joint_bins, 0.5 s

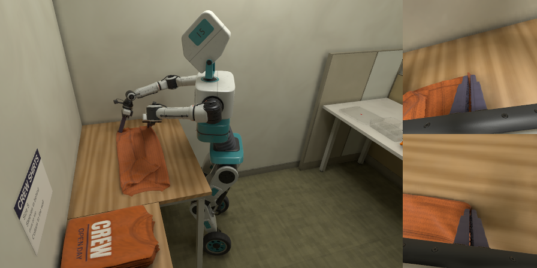R joints 75 24 -87 52 -92 56 8, 678 -153 798, 30 28 -91, 33 -93 -17, 4. L joints 83 -8 -114 72 -117 29 28, 493 -236 800, 32 -57 -75, -93 -34 -14, 5. Torso joints 341. Base. Camera 55 1441 1771, 3 -85 -52, -100 -5 2

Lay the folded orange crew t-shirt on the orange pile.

128 128 128 129 128 128 129 1 129 128 128 127 131 128 125 13 128 128 128 128
